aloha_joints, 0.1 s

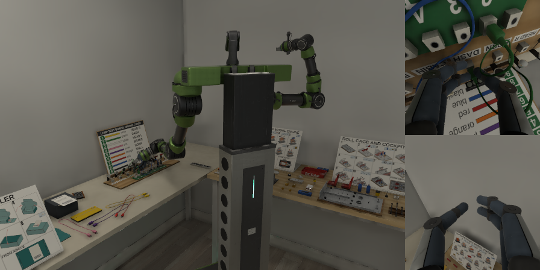R joints 92 78 125 105 -93 114, 299 -549 822, 86 -50 -13, -49 -87 8, 15, tips 0 -16 145, 12 16 147, -12 15 147. L joints -4 31 55 -68 -89 -58, 693 346 42, 33 48 -82, -31 87 39, 6, tips 0 10 146, 12 -17 146, -12 -9 144. Torso joints 604. Base. Camera -1254 802 804, 86 -43 -26, -45 -89 -1
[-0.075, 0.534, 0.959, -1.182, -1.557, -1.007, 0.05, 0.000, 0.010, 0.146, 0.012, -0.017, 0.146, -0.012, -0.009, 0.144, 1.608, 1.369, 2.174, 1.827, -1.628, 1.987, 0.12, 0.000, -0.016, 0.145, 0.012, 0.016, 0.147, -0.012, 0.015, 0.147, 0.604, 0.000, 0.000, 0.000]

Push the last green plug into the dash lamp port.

[-0.074, 0.535, 0.959, -1.184, -1.558, -1.008, 0.00, 0.000, -0.003, 0.140, 0.012, -0.017, 0.146, -0.012, 0.010, 0.135, 1.609, 1.368, 2.174, 1.828, -1.628, 1.986, 0.12, 0.000, -0.016, 0.145, 0.012, 0.016, 0.147, -0.012, 0.015, 0.147, 0.604, 0.000, 0.000, -0.001]
